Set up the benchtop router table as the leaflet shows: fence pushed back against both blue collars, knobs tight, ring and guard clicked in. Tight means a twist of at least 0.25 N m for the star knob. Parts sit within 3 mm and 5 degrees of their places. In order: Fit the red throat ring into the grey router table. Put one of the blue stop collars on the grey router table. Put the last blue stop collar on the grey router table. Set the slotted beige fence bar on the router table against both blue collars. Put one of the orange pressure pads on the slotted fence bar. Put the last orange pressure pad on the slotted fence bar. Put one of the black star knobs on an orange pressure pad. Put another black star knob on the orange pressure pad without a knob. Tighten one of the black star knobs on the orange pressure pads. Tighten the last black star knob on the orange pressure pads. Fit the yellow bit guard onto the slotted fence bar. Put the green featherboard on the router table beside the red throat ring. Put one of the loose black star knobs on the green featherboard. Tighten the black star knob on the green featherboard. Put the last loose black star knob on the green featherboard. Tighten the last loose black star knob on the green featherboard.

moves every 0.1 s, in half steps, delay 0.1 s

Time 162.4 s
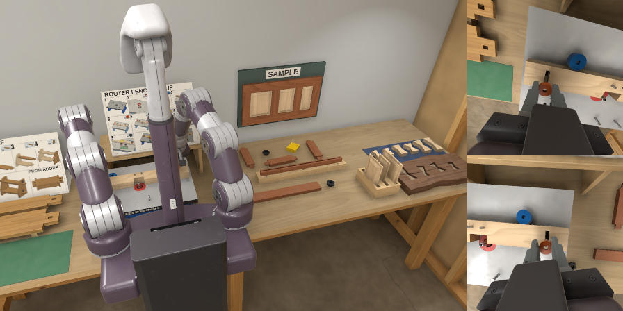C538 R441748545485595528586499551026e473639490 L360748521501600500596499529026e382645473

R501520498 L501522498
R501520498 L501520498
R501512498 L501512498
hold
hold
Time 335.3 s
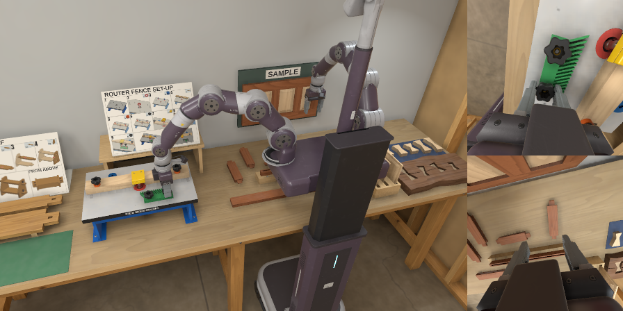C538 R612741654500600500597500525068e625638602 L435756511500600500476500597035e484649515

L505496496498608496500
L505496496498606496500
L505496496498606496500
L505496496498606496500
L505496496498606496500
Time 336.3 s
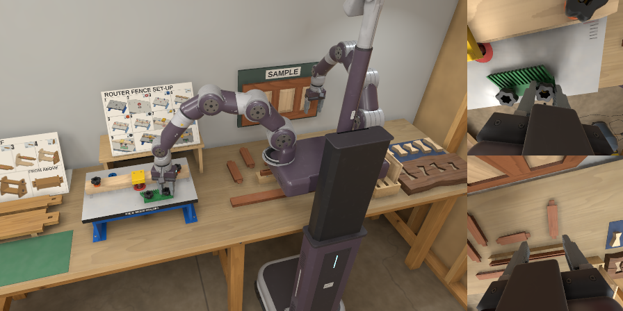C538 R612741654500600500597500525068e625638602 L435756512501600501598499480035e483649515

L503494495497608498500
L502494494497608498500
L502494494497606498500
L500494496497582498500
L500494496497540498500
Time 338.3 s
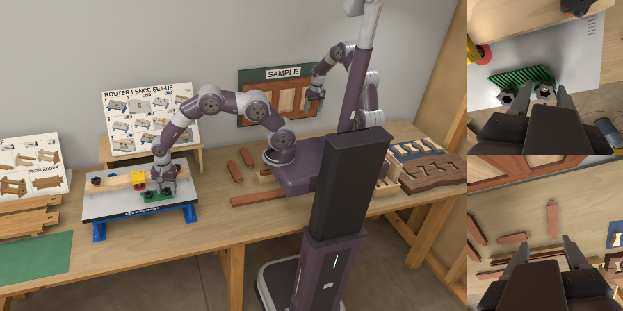C538 R612741654500600500597500525068e625638602 L435756511501600499600499495050e483649515

L504498498500394500500
L503498499499394502500
L503496499499394502500
L503496499499394502500
L501498498499392502500
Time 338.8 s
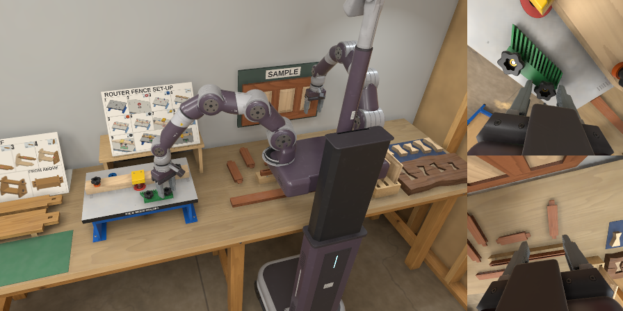C538 R612741654500600500597500525068e625638602 L435756511501600499558500582050e483649515

L501498498501394503500
L503498499501394503500
L504498498500394500500
L503498499500394500500
L501496498501394503500
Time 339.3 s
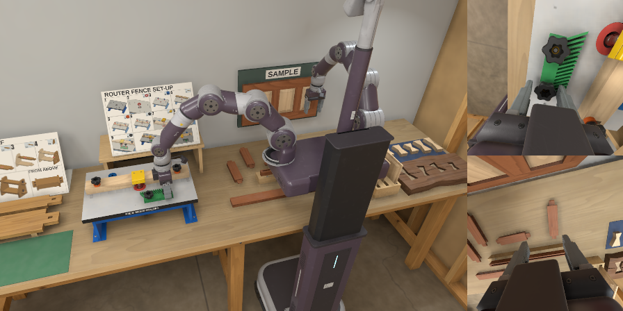C538 R612741654500600500597500525068e625638602 L435756511502600499462502592050e483649515

L503496499499394502500
L504498498499394502500
L503498499499394502500
L503498499499394502500
L501498498499392502500
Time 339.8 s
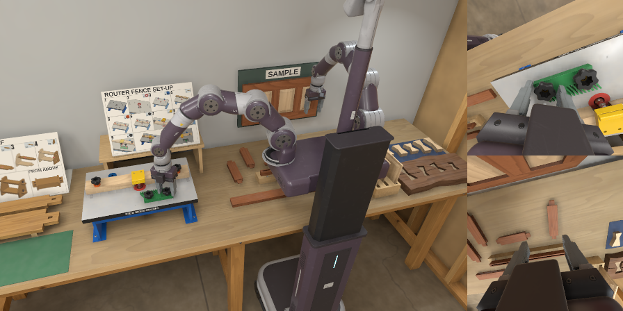C538 R612741654500600500597500525068e625638602 L435756511502600499402502517050e483649515

L501498498501392503500
L503496499501394503500
L504496498499402502500
L504498498499440502500
L503498499499478502500
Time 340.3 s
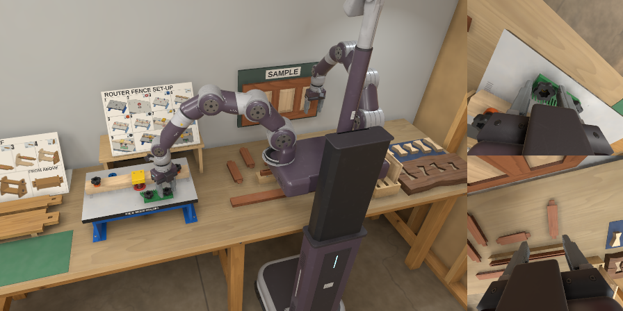C538 R612741654500600500597500525068e625638602 L435756511502600499428501430050e484649515

hold
L501498498500502500476
hold
L502498497500500500500
hold
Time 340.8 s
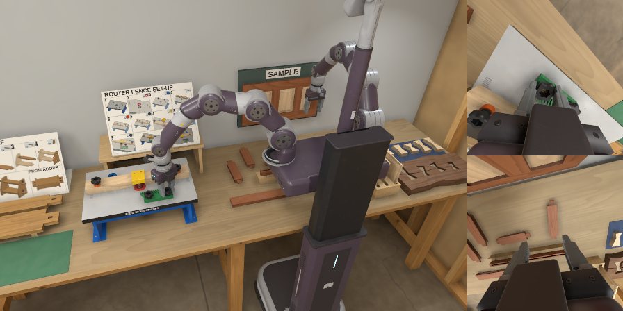C538 R612741654500600500597500525068e625638602 L435756511502600499431500428035e484649515

L502498497500508500500
L501498498500546500500
L501498498501586498500
L501498498501604498500
L502498497501608498500
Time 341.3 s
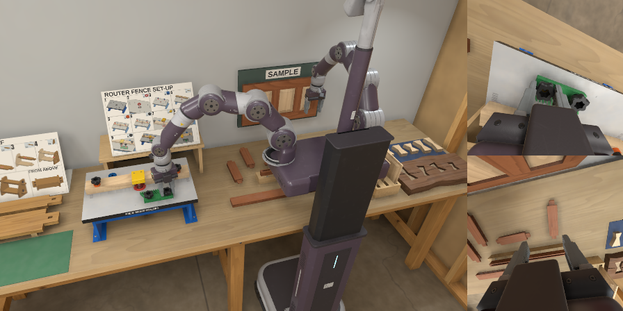C538 R612741654500600500597500525068e625638602 L435756511501600499407501463035e484649515

L504498498501608498500
L504498498500608496500
L504498498500608496500
L504498498500608496500
L504498498499608494500
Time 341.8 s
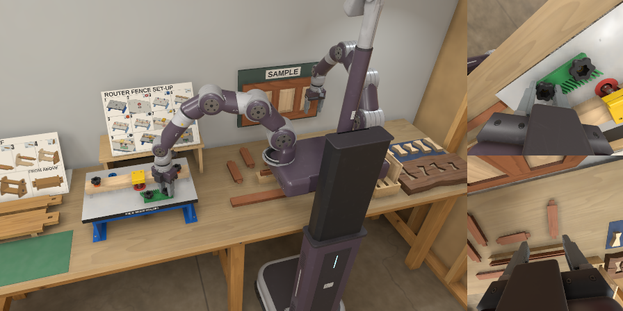C538 R612741654500600500597500525068e625638602 L435756511500600500420500560035e484648515

L504498498499608494500
L504498498499610494500
L504498498498610496500
L505498496498608496500
L505496496498608496500
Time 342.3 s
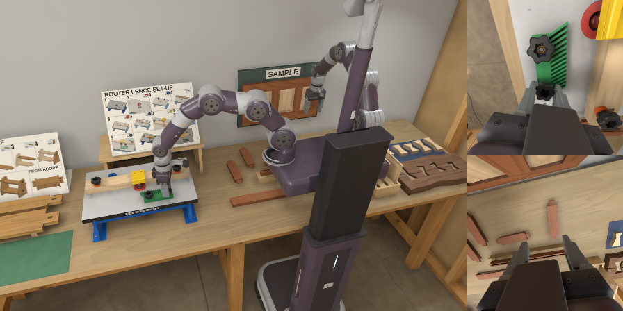C538 R612741654500600500597500525068e625638602 L435756512500600501510499600035e484649515

L505496496496608495500
L505496496495608497500
L505496496497608498500
L503496495497606498500
L503496495497596498500
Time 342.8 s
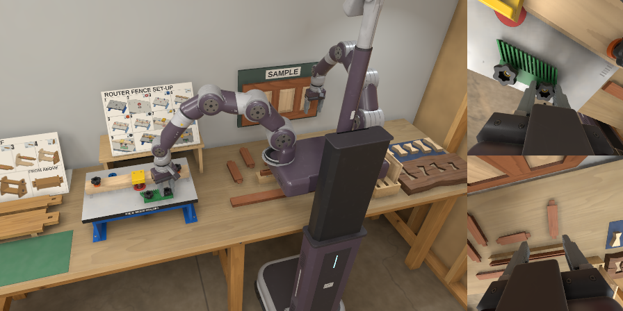C538 R612741654500600500597500525068e625638602 L435756512501600501590499544035e484649515

L503496495497586498500
L503496495497582498500
L503496495498574499500
L503496495498546499500
L503496495498518499500
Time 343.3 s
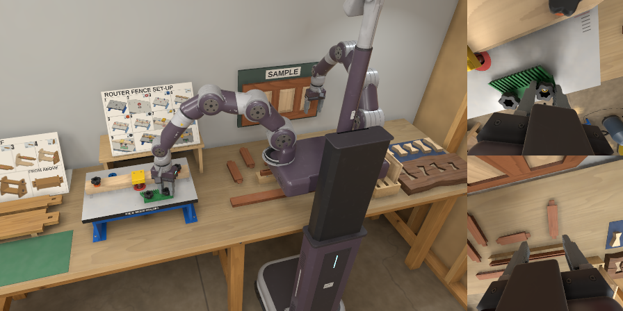C538 R612741654500600500597500525068e625638602 L435756512501600500596499472035e483649515

hold
L503496495498504499500
L503496495498504499521
hold
hold
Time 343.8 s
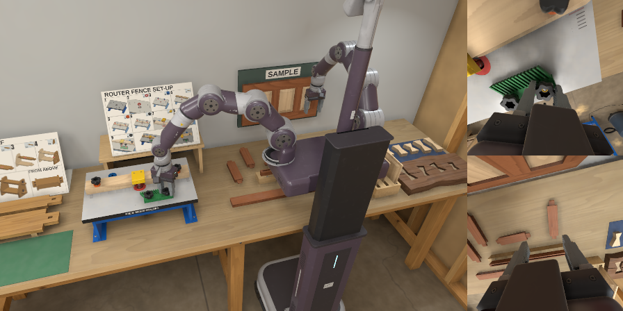C538 R612741654500600500597500525068e625637602 L435756511501600500595499469053e483649515

hold
L502494501
L502476501
L503452499
L505426496
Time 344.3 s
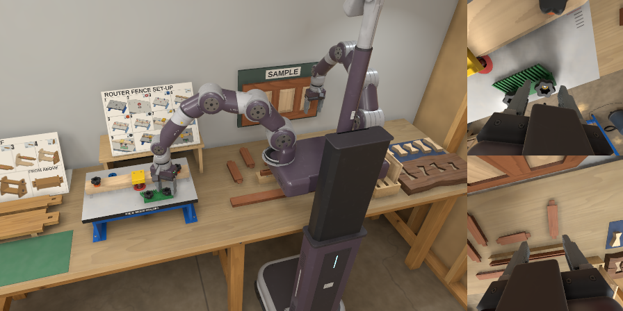C538 R612741654500600500597500525068e625638602 L435752511502600499595498468056e484647515

L505408492
L511410476
L514424459
L518450447
L519474445
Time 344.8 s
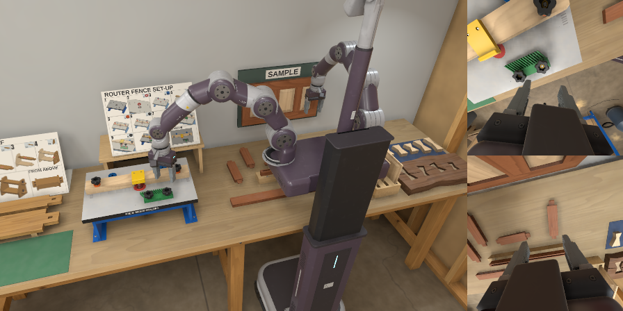C538 R612741654500600500597500525068e625638602 L437731505501600500595499468056e492635513

L515490455
L512496467498500499500
L508496484
L504496493
hold
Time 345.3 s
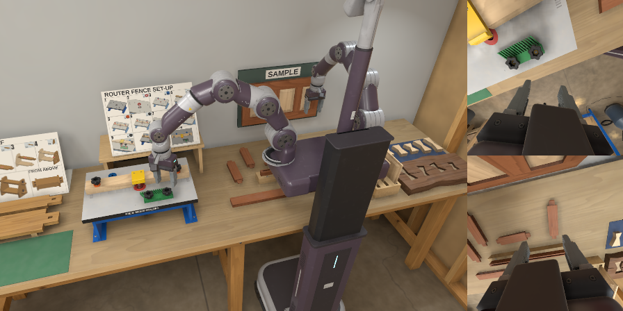C538 R612741654500600500597500525068e625638602 L440730497502600499595498468056e495633509

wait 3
L503500499
hold
hold
L501498498
hold
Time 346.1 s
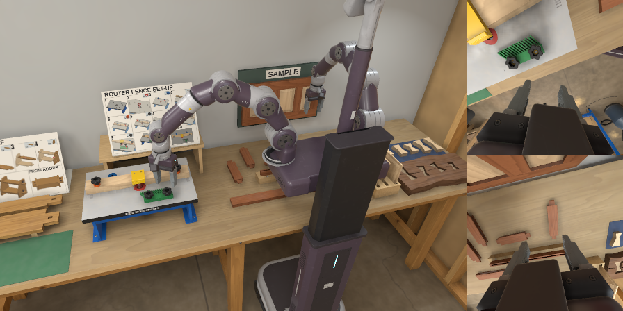C538 R612741654500600500597500525068e625638602 L439730497502600499595498468056e495633509

hold
hold
hold
hold
hold
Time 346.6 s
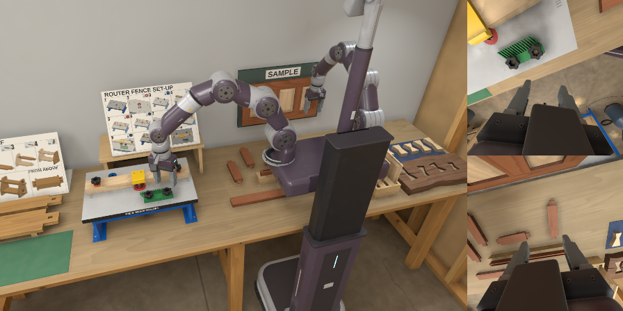C538 R612741654500600500597500525068e625638602 L439730497502600499595498468056e495633509

hold
hold
hold
hold
hold
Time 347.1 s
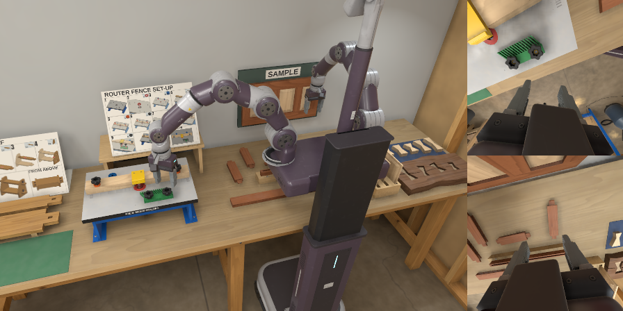C538 R612741654500600500597500525068e625638602 L439730497502600499595498468056e495633509

done
